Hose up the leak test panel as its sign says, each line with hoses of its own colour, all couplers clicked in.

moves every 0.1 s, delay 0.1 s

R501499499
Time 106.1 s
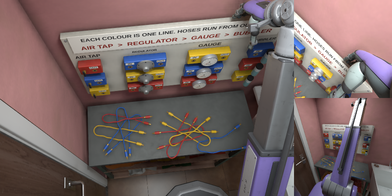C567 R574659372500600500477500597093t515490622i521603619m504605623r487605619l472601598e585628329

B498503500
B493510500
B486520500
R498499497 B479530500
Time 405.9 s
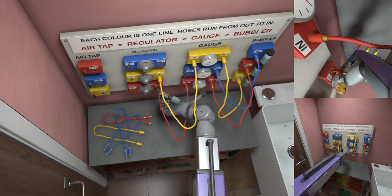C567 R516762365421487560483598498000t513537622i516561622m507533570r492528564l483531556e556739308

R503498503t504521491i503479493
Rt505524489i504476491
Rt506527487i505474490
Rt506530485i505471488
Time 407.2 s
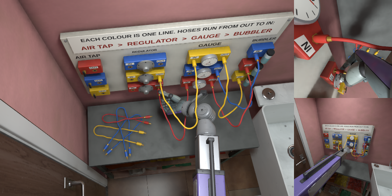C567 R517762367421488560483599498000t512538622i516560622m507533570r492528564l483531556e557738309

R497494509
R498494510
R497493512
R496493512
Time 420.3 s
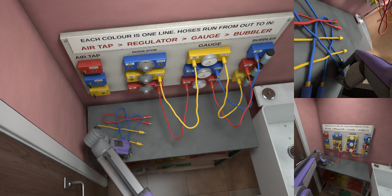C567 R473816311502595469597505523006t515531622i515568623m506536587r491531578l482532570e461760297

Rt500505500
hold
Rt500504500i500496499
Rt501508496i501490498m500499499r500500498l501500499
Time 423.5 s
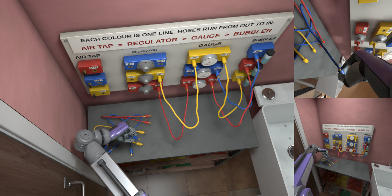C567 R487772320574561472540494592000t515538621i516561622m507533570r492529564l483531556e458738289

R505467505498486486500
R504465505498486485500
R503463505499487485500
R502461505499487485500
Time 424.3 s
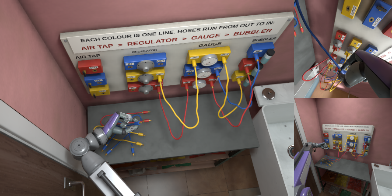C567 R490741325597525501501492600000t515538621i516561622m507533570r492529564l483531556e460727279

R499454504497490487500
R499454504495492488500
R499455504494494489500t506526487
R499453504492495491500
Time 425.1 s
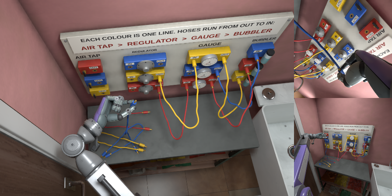C567 R488703330598498520480513597000t517537621i516561622m507533570r492529564l483531556e462702276

R499456502489498493500
R500463501491499494500
R500471501493499495500
R500484501
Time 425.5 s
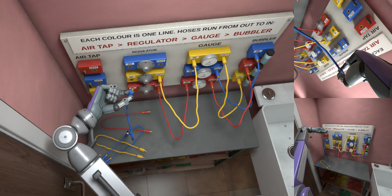C567 R487685331597492523480530593000t517537621i516561622m507533570r492529564l483531556e460685278

R501494500
hold
hold
hold
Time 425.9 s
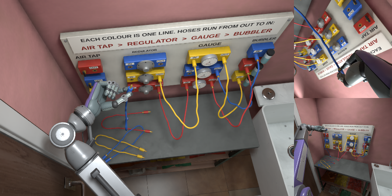C567 R486681331597490524480533592000t517537621i516561622m507533570r492529564l483531556e460682278

hold
R502499499t503526487
hold
hold
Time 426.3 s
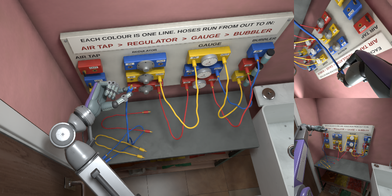C567 R486682331597490524480533592000t517537621i516561622m507533570r492529564l483531556e460682278

hold
hold
hold
hold
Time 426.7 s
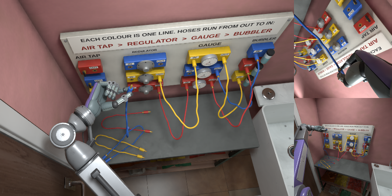C567 R486682331597490524480533592000t517537621i516561622m507533570r492529564l483531556e460682278

hold
hold
hold
hold
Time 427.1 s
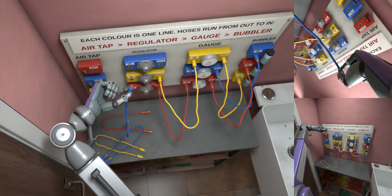C567 R486682331597490524480533592000t517537621i516561622m507533570r492529564l483531556e460682278

hold
hold
hold
hold
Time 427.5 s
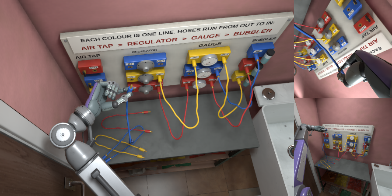C567 R486682331597490524480533592000t517537621i516561622m507533570r492529564l483531556e460682278

hold
hold
hold
hold
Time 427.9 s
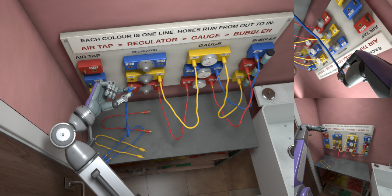C567 R486682331597490524480533592000t517537621i516561622m507533570r492529564l483531556e460682278

hold
Rt502526487
hold
hold
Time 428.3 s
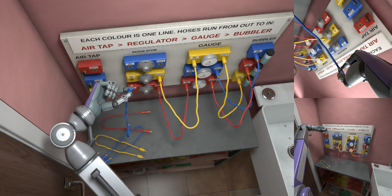C567 R486682331597490524480533592000t516537621i516561622m507533570r492529564l483531556e460682278

hold
hold
hold
hold
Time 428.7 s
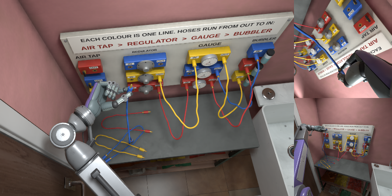C567 R486682331597490524480533592000t515537621i516561622m507533570r492529564l483531556e460682278

hold
hold
hold
hold
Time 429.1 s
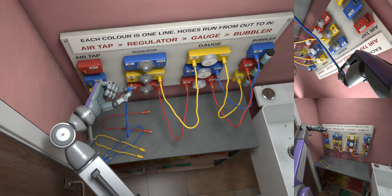C567 R486682331597490524480533592000t515537621i516561622m507533570r492529564l483531556e460682278

hold
hold
hold
R514502502497500499500
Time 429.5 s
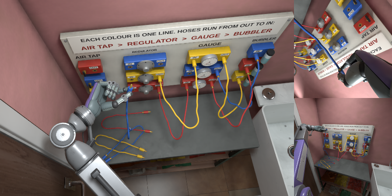C567 R486682331597490524480533592000t515537621i516561622m507533570r492529564l483531556e460682278

R527506505494500499500
R539510508492501499500
R545512510491502499500
R549517511490503499500
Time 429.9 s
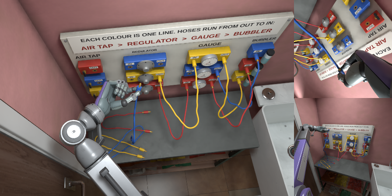C567 R495684333597490524481540590000t515537621i516561622m507533570r492529564l483531556e468683280

R552522513489503500500
R549527513488502499500
R546532514487501499500t504525487
R542538515486499498500
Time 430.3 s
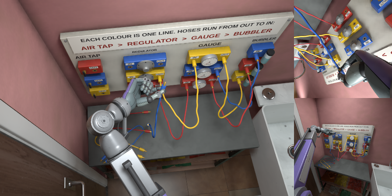C567 R515693338597492522485553583000t515538621i516561622m507533570r492529564l483531556e483687286

R539540516485497498500
R534541516484494497500
R530539516483492497500
R524534516483490496500
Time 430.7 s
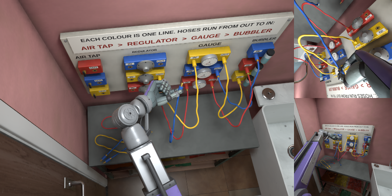C567 R531709345596493527485570570000t516538621i516561622m507533570r492529564l483531556e497697292

R521530516483489496500
R518526515483489497500
R517523515483489497500
R515520515483488497500
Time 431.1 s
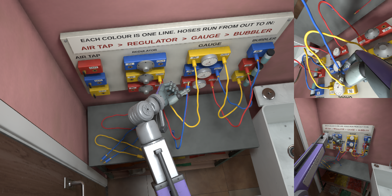C567 R539722352591496541481585549000t515538621i516561622m507533570r492529564l483531556e506704297

R513517515483488497500
R511514515484488497500
R510512516484488496500
R508509515485489496500
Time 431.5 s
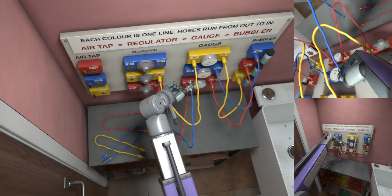C567 R544730359583504556479595524000t515538621i516561622m507533570r492529564l483531556e514705303

R508507514486491497500
R506505511489493498500
R504503509492494499500
R503501505496496499500
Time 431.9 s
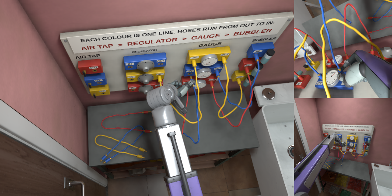C567 R547734365575512565482598503000t516538621i516561622m507533570r492529564l483531556e518705311

hold
R501499499500500500500
hold
hold
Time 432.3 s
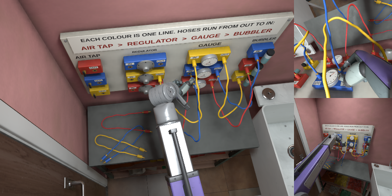C567 R547735367573514567483599498000t516538621i516561622m507533570r492529564l483531556e519704312

hold
R500503502
R500506505t505525488
R500505506
R500501504
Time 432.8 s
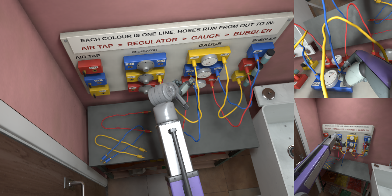C567 R547736368573514567483599498000t516537621i516561622m507533570r492529564l483531556e518706313

R498497502
R497496501
R497496501
hold
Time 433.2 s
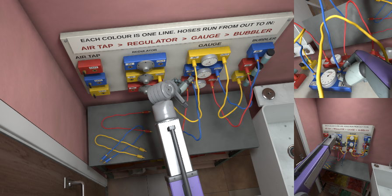C567 R546736369573514567483599498000t517537621i516561622m507533570r492529564l483531556e518705315

R500498501
hold
hold
R501500501501493500500t503529485i506468486
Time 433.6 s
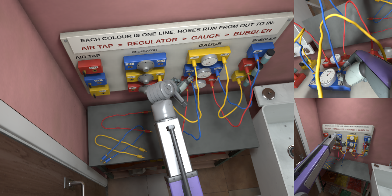C567 R545736369573514567483598498000t517537621i517561622m507533570r492529564l483531556e517705315

R501500503502488500500t503532482i506465483
R502498506502490500500t503533481i507464482
R501497509501495500500t502533481
R501496512i507463482
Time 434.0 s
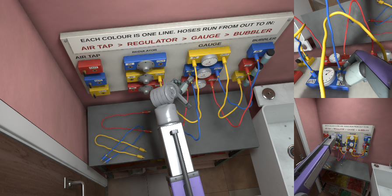C567 R545736370566513574483598498000t519538621i516561622m507533570r492529564l483531556e520706312

R500496514t501533480i507463482
R501496513t498531481
R501496513
R502497509
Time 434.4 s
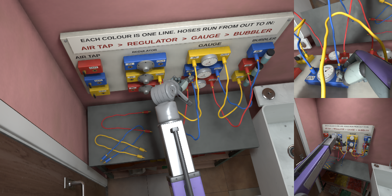C567 R545735373565513575483599498000t527543619i516562622m507533570r492529564l483531556e520705314

R501498505t490526484
R500499504
R499502505
hold
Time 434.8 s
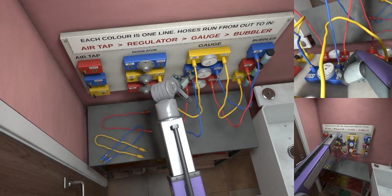C567 R545734374565513575483599498000t530544618i516561622m507533570r492529564l483531556e520704316

hold
hold
Rt487527484
hold
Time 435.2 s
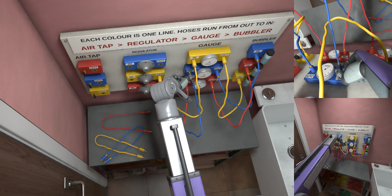C567 R545734374565513575483599498000t531544618i516560622m507533570r492529564l483531556e520705316

hold
R501501499500502500500
R501501494500504500500
R502502490500505500500
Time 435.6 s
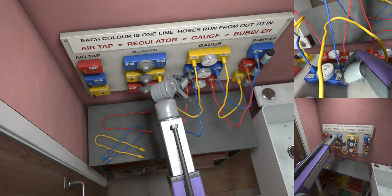C567 R545734374565513574483599498000t530543619i516560622m507533570r492529564l483531556e519705316

R502501487499506500500
R502501485499506500500
R501500486499505500500
R502500491t489530482
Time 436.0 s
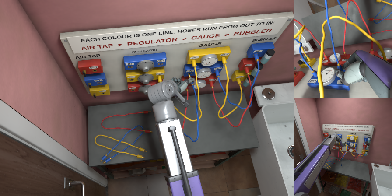C567 R545735369571514569483599498000t528541620i516561622m507533570r492529564l483531556e518705314

R502499496500502500500
hold
hold
hold
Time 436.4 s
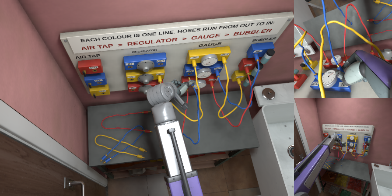C567 R546735367573514567483599498000t523540621i516561622m507533570r492529564l483531556e517705313

hold
Rt495532480i507463482
hold
hold
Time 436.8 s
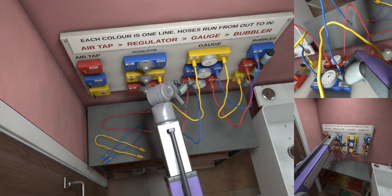C567 R546735367573514567483599498000t522540621i516561622m507533570r492529564l483531556e517705313

hold
hold
hold
R501500501497500503500t497532480
R501500502493501505500
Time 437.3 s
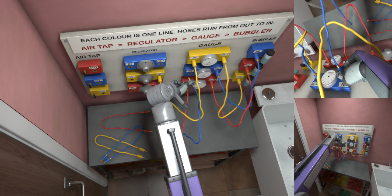C567 R546736367573514567483599498000t522540621i516561622m507533570r492529564l483531556e517705313

R502499503490502507500
R503499503488503508500
R503499504486504510500
R503499505485504510500
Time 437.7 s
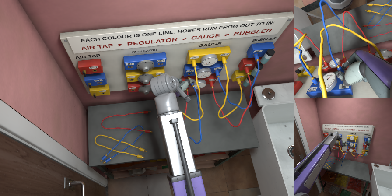C567 R546736368573531561472595485000t522540621i516561622m507533570r492529564l483531556e520700319

R503500504486503510500t498532479i507464483
R503500504488503509500
R503499503490503507500
R502499502493502505500
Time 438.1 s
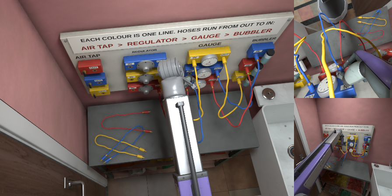C567 R547737370570551550459586469000t523540621i516561622m507533570r492529564l483531556e524694331

R502499500496501503500
hold
hold
hold
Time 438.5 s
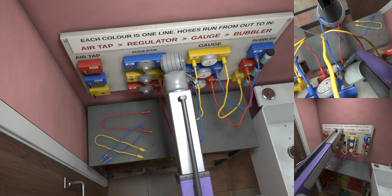C567 R547738370569556546456583466000t523540620i516561622m507533570r492529564l483531556e527692335

hold
R501501502
R502503505
R502502505
R500499504
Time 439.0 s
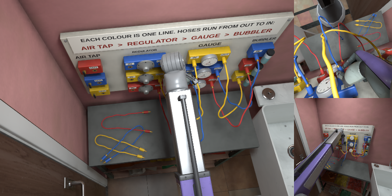C567 R547738371569556546456583466000t523540620i516561622m507533570r492529564l483531556e527693336

R498496502
R497495500t499532479
R498495501
R499496502
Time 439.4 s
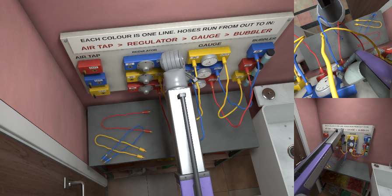C567 R547738372569556546456583466000t524541620i516562622m507533570r492529564l483531556e526693337

hold
hold
hold
R501499498
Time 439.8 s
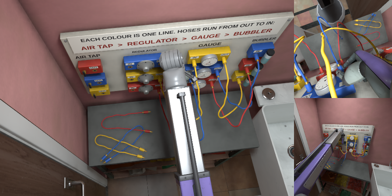C567 R546737372569556546456583465000t525542619i516562622m507533570r492529564l483531556e526692338

R502499495
R503500496
R504501499
R503501501
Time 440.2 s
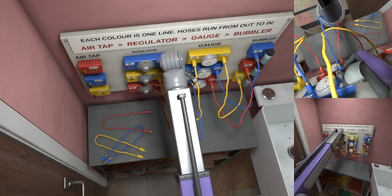C567 R547737372569556546456583466000t525542619i516562622m507533570r492529564l483531556e526692337

R501499502
R499497501
R498495501
R498495501
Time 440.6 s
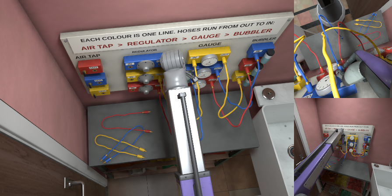C567 R547738372569556546456583466000t526542619i516562622m507533570r492529564l483531556e526692338

hold
R500498500
hold
hold
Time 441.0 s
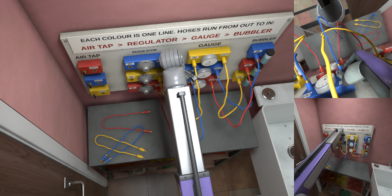C567 R546737373569556546456583466000t526542619i516562622m507533570r492529564l483531556e526691338

hold
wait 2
Rt495531481
hold
R500499499
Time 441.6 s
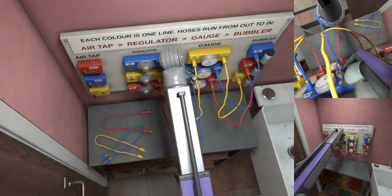C567 R546736373569556546456583466000t526542619i516562622m507533570r492529564l483531556e526691338

hold
hold
hold
R500498500
R500497500
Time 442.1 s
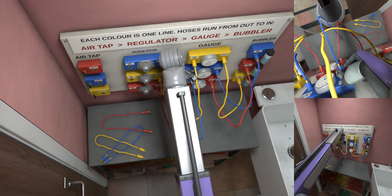C567 R546736373569556546456583466000t526542620i516562622m507533570r492529564l483531556e525691338

R500496501
R500496502
R500496503
R500497504
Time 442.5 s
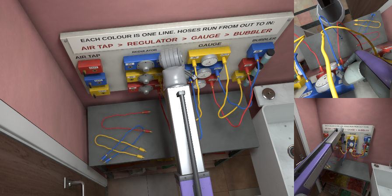C567 R546736373569556546456583466000t526543619i516563622m507533570r492529564l483531556e525691339

R500497505
R500497505t494528482
hold
hold
